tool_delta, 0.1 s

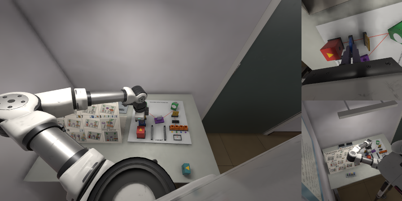R -55 575 354, 1 100 -1, 4 1 100, 7. Base. Head -20 48. Camera 655, 0 74 67, 100 0 0

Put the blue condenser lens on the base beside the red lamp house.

R500500506500500500493 B500500500 E500500
